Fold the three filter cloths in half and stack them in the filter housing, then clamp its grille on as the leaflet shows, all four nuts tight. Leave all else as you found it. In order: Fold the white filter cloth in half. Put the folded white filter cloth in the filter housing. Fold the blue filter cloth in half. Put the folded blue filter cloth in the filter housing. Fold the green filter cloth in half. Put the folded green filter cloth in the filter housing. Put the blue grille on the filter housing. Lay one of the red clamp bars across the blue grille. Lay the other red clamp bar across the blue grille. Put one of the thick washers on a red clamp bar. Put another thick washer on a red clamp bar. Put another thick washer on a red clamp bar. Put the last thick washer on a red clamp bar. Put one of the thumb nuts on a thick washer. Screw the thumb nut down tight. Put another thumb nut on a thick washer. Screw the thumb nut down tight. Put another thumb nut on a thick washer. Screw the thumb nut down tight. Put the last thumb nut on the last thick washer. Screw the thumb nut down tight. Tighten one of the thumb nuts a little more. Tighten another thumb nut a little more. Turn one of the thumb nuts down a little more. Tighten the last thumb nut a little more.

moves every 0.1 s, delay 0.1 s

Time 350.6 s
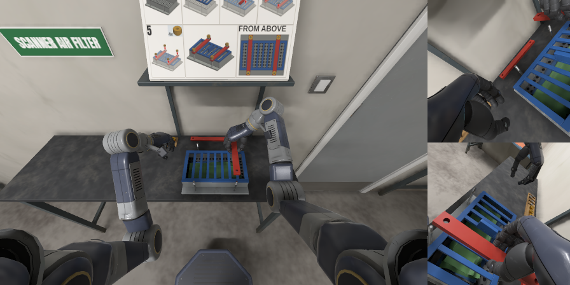C549 R521638358498600494400498496021t516527625i521563625m504563626r488563621l472559609e553619296 L450633348503600506466507406026t515473624i521433625m504432625r488432622l473430609e448636267 E500549

R500501497e526496501
R500503495500500501500e525497499
R501505493e525497496
R502507491e523499494
R502509490e521500493
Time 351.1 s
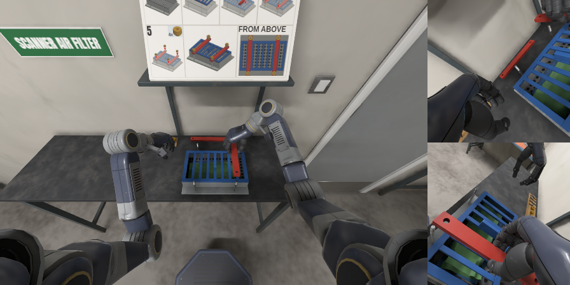C549 R521640356498600494400498495021t516527625i521563625m504563626r488563621l472559609e566617296 L450633348503600506466507406026t515473624i521433625m504432625r488432622l473430609e448636267 E500549

R502509490500501500500e519500493
R502508491e515500493
R502506492e511500495
R501504494500501501500e507499497
hold
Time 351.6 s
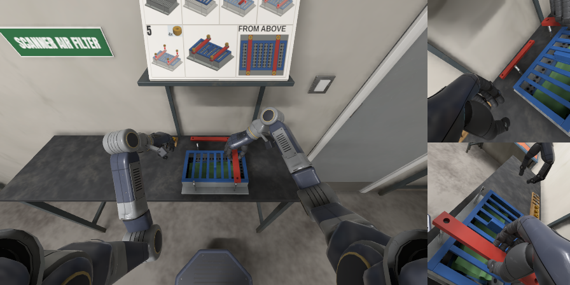C549 R522644352498600495400498496021t516527625i521563625m504563626r488563621l472559609e576617292 L450633348503600506466507406026t515473624i521433625m504432625r488432622l473430609e448636267 E500549

R500499498500500500500
R500499499
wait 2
R500500499
R500501499501500500500
R500502498501499500500
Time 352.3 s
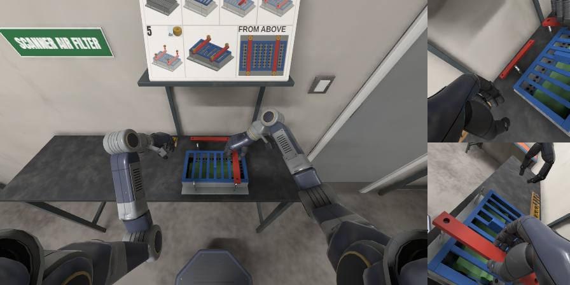C549 R522645352498600494400497497021t516527625i521563625m504563626r488563621l472559609e577617291 L450633348503600506466507406026t515473624i521433625m504432625r488432622l473430609e448636267 E500549

R500502498501499500500
R499502499501499500500
R499501499502500500500
R499500499501500500500
hold
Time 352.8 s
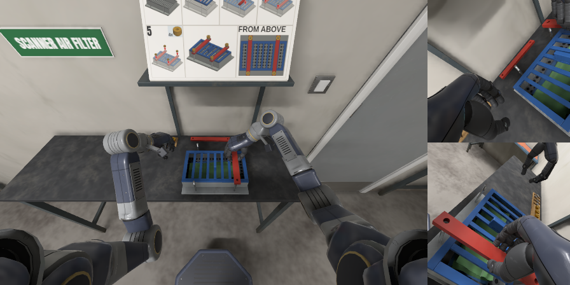C549 R522646352497600497400497495021t516527625i521563625m504563626r488563621l472559609e577618291 L450633348503600506466507406026t515473624i521433625m504432625r488432622l473430609e448636267 E500549

Rt498516495i499492498r500496498
hold
hold
R500500498
Rt499517496m500494498r500498499
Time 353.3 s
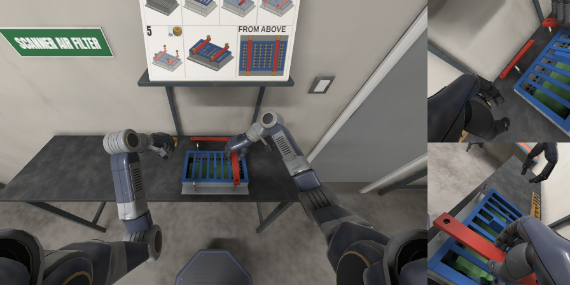C549 R522647352497600497400497495021t515527624i520563625m504562625r488562620l472559609e577618290 L450633348503600506466507406026t515473624i521433625m504432625r488432622l473430609e448636267 E500549

hold
R500500499
R500501499
R500502498
hold
